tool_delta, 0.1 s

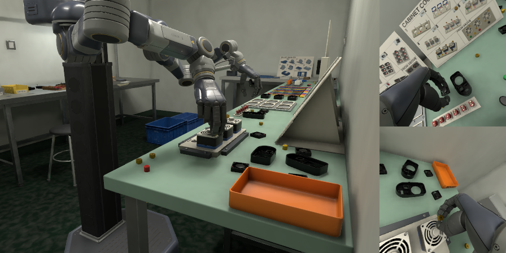R 70 196 699, 0 100 0, 24 0 -97, 14, tips 15 32 124, 24 61 126, 6 61 126, -10 43 56, -22 42 51. L 275 168 1210, 0 100 0, -88 0 47, 23, tips 15 -28 124, 24 -66 126, 6 -66 126, -10 -40 66, -21 -39 59. Base. Camera 267, 0 26 97, 100 0 0

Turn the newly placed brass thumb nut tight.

R500500500500500498501t500500500i500501500m500501500r500499501l501500500 L500500500500500500499t501499500i500500500m500500500r500500500l500500500 B500500500
